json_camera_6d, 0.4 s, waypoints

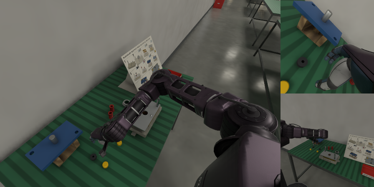R -187 233 640, -6 72 69, -87 -37 31, 52, tips 13 7 105, 20 72 106, 5 72 105, -8 34 55, -18 33 50. Base. Camera 1493, 5 -72 -69
{"arm": {"position": [-0.187, 0.233, 0.640], "rotation": [-0.481, 0.587, -0.651, -0.875, -0.368, 0.314], "gripper": 0.052, "thumb": [0.013, 0.007, 0.105], "index": [0.020, 0.072, 0.106], "middle": [0.005, 0.072, 0.105], "ring": [-0.008, 0.034, 0.055], "little": [-0.018, 0.033, 0.050]}, "base": [0.000, 0.000, 0.000]}

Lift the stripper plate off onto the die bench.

{"arm": {"position": [-0.098, 0.116, 0.671], "rotation": [-0.481, 0.588, -0.651, -0.875, -0.366, 0.316], "gripper": 0.052, "thumb": [0.013, 0.007, 0.105], "index": [0.020, 0.072, 0.106], "middle": [0.005, 0.072, 0.105], "ring": [-0.008, 0.034, 0.055], "little": [-0.018, 0.033, 0.050]}, "base": [0.000, 0.000, 0.000]}
